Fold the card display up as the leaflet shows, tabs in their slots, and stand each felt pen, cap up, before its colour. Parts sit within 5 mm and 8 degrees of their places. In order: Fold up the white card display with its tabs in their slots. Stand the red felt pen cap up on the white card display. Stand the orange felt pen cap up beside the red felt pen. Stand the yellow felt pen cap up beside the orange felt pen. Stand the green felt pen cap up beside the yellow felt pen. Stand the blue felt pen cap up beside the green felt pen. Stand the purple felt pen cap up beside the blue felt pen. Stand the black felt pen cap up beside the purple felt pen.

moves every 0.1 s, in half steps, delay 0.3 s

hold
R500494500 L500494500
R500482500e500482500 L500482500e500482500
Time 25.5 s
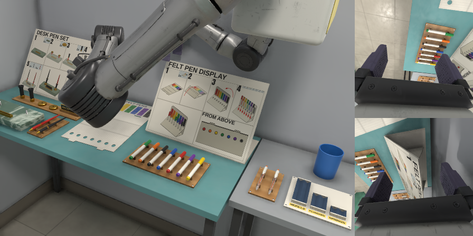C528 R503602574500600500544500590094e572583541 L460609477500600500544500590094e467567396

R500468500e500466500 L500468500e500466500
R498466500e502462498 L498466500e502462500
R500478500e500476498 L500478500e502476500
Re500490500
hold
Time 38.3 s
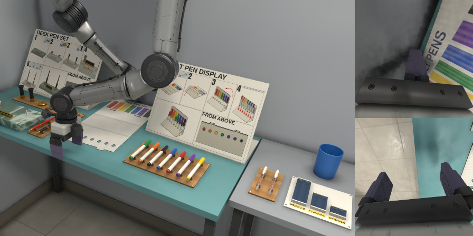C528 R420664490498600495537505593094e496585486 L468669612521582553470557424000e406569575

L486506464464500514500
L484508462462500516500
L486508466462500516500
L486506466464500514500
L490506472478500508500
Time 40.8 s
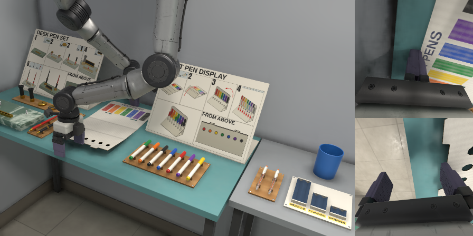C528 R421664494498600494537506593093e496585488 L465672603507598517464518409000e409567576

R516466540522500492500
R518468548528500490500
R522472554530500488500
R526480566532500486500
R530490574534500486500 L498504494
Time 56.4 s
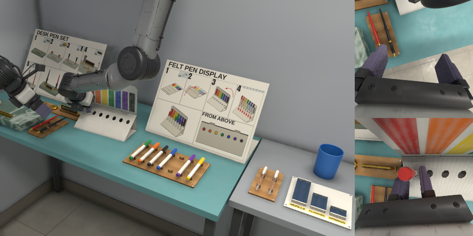C528 R421655556513578562598500479023e479583492 L394638513546580539564500424093e319559540

R572476404454506514500e574484424
R584488412452506514500e578482440
R592498422452506516500e582482454
R596504428452506516500e584482466
R600508434450506516500e586482478
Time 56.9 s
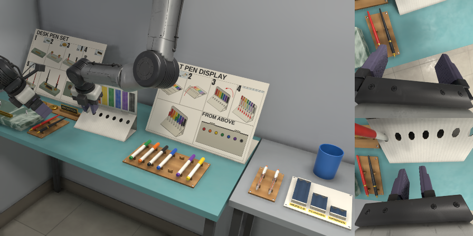C528 R433646532505594532597504475023e493581473 L394638513546580539564500423093e319559541

R600508438450506516500e584480488
R600510442452506514500e584480494
R600512444452506514500
R596514450452508516500
R590518454450508516500
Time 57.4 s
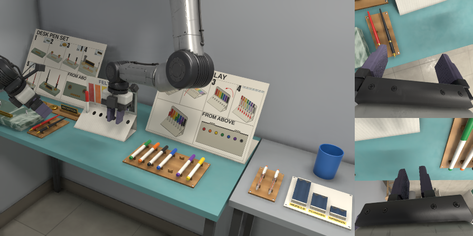C528 R459647514490599488594506467023e516575464 L394638513546580539564500424093e319559541

R578524460450506516500
R566530468452506516500
R550538482454506514500
R532542492458506514500
R514528498474504510500
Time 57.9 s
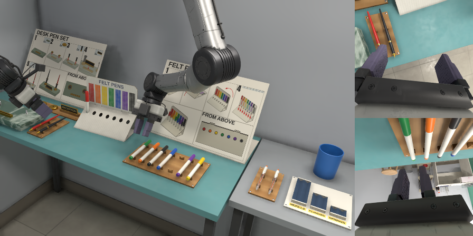C528 R483652501474581448591503459023e533571466 L394638513546580539564500424093e319559541

hold
hold
hold
R500516502
R500534500
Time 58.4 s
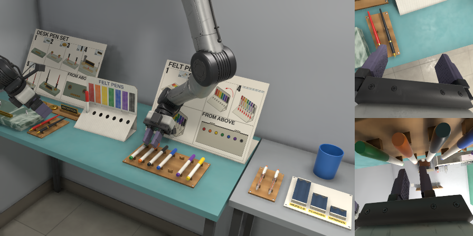C528 R489659499466564431590500456023e532575476 L394638513546580539564500424093e319559541

R498538500
R500532500
R500518500
hold
hold
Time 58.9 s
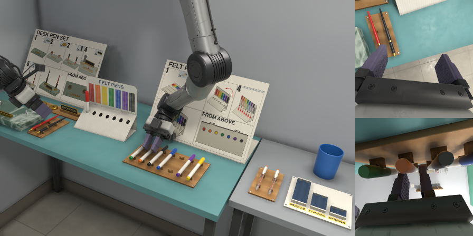C528 R489665499466564431590500456023e530577478 L394638513546580539564500424093e319559541

R502500500500500500477
hold
hold
hold
hold
hold
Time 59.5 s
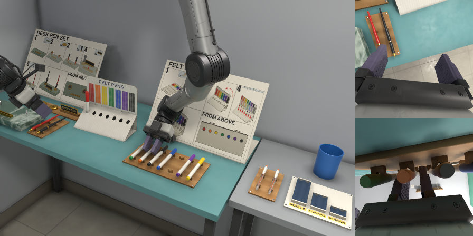C528 R489666499466564431590500456023e529578479 L394638513546580539564500424093e319559541

R500498500
R500488500
R498472502502498498500
R484450510518496494500
R466436518534496488500
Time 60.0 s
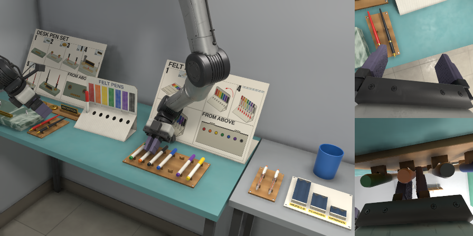C528 R489666499466564431590500456011e529578479 L394638513546580539564500424093e319559541

R448436528542496486500
R434446538544494486500
R424456546546494486500
R418462546546494486500
R416466546546494486500
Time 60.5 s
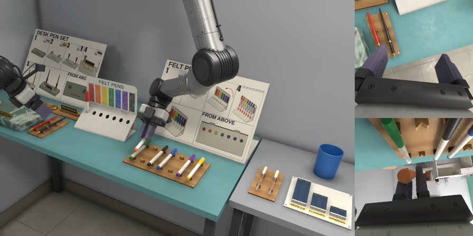C528 R482653503474580445591502459011e533573470 L394638513546580539564500423093e319559541

R418468550546494486500
R420472556546494484500
R422476560546494484500
R426480564546494486500
R432482570546494486500
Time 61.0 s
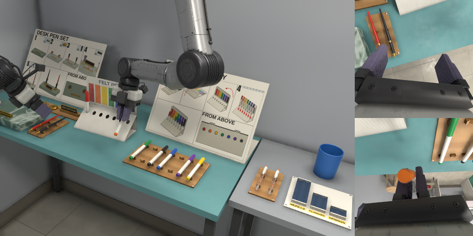C528 R461643516488598483594505466011e521576467 L394638513546580539564500424093e319559541

R436486578546494484500e444518536
R436490582546494484500e446518544
R440498582548494486500
R446506578546494486500
R458518566542494486500
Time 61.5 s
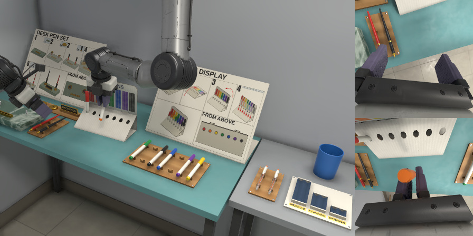C528 R442638534503597524596504473011e504581472 L394638513546580539564500424093e319559540

R470526552534494490500
R486520526520496494500
R498508508
hold
hold
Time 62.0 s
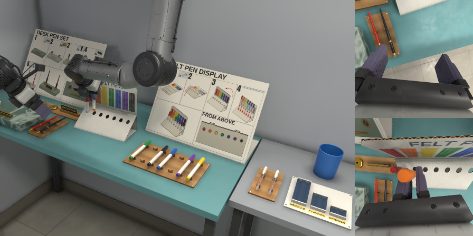C528 R429640553512579560598500480011e491584484 L394638513546580539564500424093e319559540

hold
hold
R500502498
R502502498
hold
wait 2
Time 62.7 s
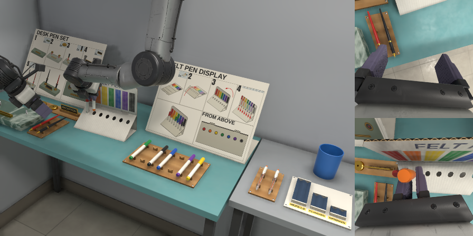C528 R429641554513577563598500480011e490584485 L394638513546580539564500424093e319559540

R498504502
R498512502
R500522502
R502528502
R500518500
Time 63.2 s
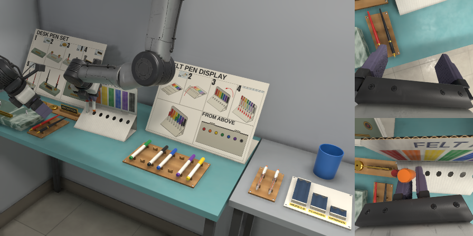C528 R429642554513577563598500480011e490584485 L394638513546580539564500424093e319559541

R500506500
hold
hold
R500518500e500502512
R500536500
R500540500
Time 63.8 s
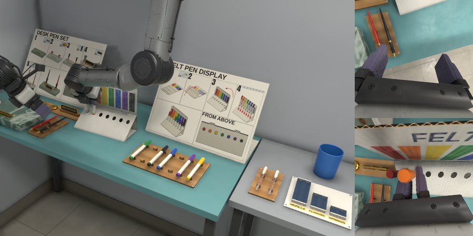C528 R429647554513577563598500480011e489584487 L394638513546580539564500424093e319559541

R498534498
R498526498
R500516500
hold
hold
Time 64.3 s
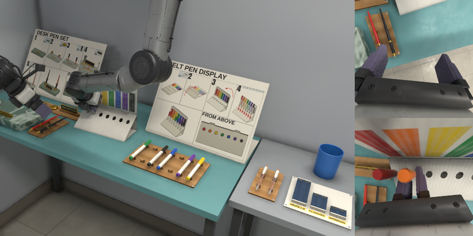C528 R429654554513577563598500480011e488584490 L394638513546580539564500424093e319559540

R500502500500500500512
hold
hold
hold
R500500502
hold
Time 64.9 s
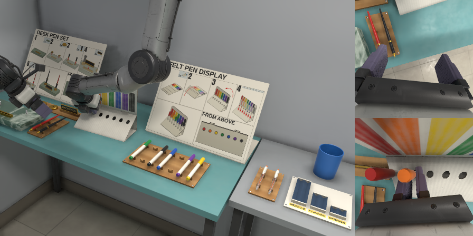C528 R429656554513577563598500480015e487584491 L394638513546580539564500424093e319559540

R502496496
R506478470492502502500
R514460438484502506500
R536456414474502508500e558488428
R560464406468504510500e576484428
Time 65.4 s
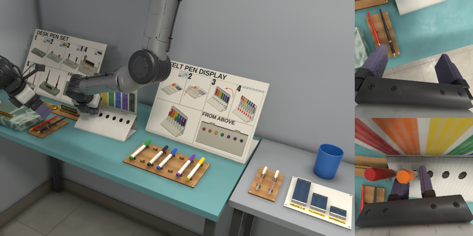C528 R429656554513577562598500480023e487585490 L394638513546580539564500424093e319559540

R580476410466506512500e588478434
R592486414464506512500e594474442
R598494420464504510500e598470454
R602498426464504510500e600466466
R604502430464506512500e602460476
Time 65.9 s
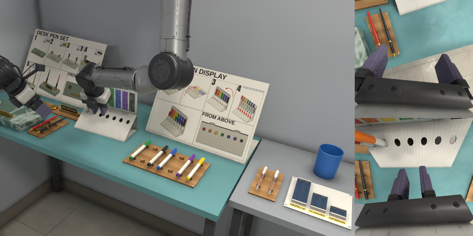C528 R443646531506592539597504476023e503581473 L394638513546580539564500423093e319559541

R606504432464506512500e604456484
R608504434464504512500e604454492
R608506436464504512500e602450500
R608506438464504510500e598446508
R608506440466504510500e592442516
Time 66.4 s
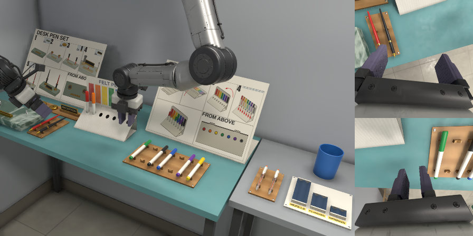C528 R470646511496600507595505470023e531571464 L394638513546580539564500423093e319559541

R608508440464506512500
R608510440462506512500
R608514442460504512500
R606518444458506514500
R600524450456506514500
